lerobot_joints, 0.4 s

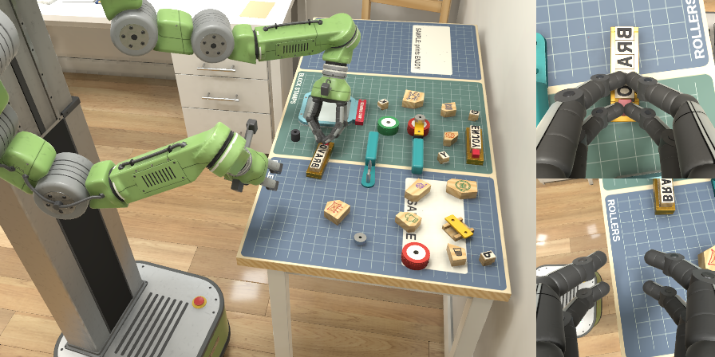R joints -17 -18 47 83 77 -120 67, 423 63 116, 0 62 -79, 100 0 0, 36, tips 18 -26 146, 18 27 146, -18 27 147, -18 -26 146. L joints 29 5 56 28 76 -132 22, 504 302 53, -2 -52 -86, -100 3 0, 0, tips 18 7 147, 18 -7 148, -18 -9 146, -18 6 147. Torso joints 757. Base. Camera 776 -738 916, -28 68 -68, 94 33 -6
{"right_j1.pos": -17.2, "right_j2.pos": -18.3, "right_j3.pos": 47.1, "right_j4.pos": 83.2, "right_j5.pos": 77.2, "right_j6.pos": -119.9, "right_j7.pos": 67.3, "right_grip.pos": 29, "right_thumb_x.pos": 18.4, "right_thumb_y.pos": -25.8, "right_thumb_z.pos": 146.4, "right_index_x.pos": 18.4, "right_index_y.pos": 26.7, "right_index_z.pos": 146.3, "right_middle_x.pos": -18.4, "right_middle_y.pos": 26.6, "right_middle_z.pos": 146.8, "right_ring_x.pos": -18.4, "right_ring_y.pos": -26.1, "right_ring_z.pos": 146.5, "left_j1.pos": 28.7, "left_j2.pos": 5.4, "left_j3.pos": 56.4, "left_j4.pos": 27.7, "left_j5.pos": 75.9, "left_j6.pos": -132.2, "left_j7.pos": 21.6, "left_grip.pos": 0, "left_thumb_x.pos": 18.4, "left_thumb_y.pos": 6.7, "left_thumb_z.pos": 147.0, "left_index_x.pos": 18.4, "left_index_y.pos": -6.7, "left_index_z.pos": 147.5, "left_middle_x.pos": -18.4, "left_middle_y.pos": -8.8, "left_middle_z.pos": 146.3, "left_ring_x.pos": -18.4, "left_ring_y.pos": 5.8, "left_ring_z.pos": 146.7, "t1.pos": 757.2, "forward.pos": 0.0, "left.pos": 0.0, "turn_left.pos": 0.0}

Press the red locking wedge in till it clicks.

{"right_j1.pos": -17.2, "right_j2.pos": -18.0, "right_j3.pos": 47.0, "right_j4.pos": 82.9, "right_j5.pos": 77.1, "right_j6.pos": -119.9, "right_j7.pos": 67.3, "right_grip.pos": 29, "right_thumb_x.pos": 18.4, "right_thumb_y.pos": -25.8, "right_thumb_z.pos": 146.4, "right_index_x.pos": 18.4, "right_index_y.pos": 26.8, "right_index_z.pos": 146.3, "right_middle_x.pos": -18.4, "right_middle_y.pos": 26.9, "right_middle_z.pos": 146.8, "right_ring_x.pos": -18.4, "right_ring_y.pos": -25.9, "right_ring_z.pos": 146.5, "left_j1.pos": 28.7, "left_j2.pos": 6.5, "left_j3.pos": 54.0, "left_j4.pos": 27.9, "left_j5.pos": 74.6, "left_j6.pos": -130.5, "left_j7.pos": 20.0, "left_grip.pos": 0, "left_thumb_x.pos": 18.4, "left_thumb_y.pos": 1.4, "left_thumb_z.pos": 145.1, "left_index_x.pos": 18.4, "left_index_y.pos": 1.2, "left_index_z.pos": 144.6, "left_middle_x.pos": -18.4, "left_middle_y.pos": -3.5, "left_middle_z.pos": 144.6, "left_ring_x.pos": -18.4, "left_ring_y.pos": -0.8, "left_ring_z.pos": 144.7, "t1.pos": 757.1, "forward.pos": 0.0, "left.pos": 0.0, "turn_left.pos": 0.0}
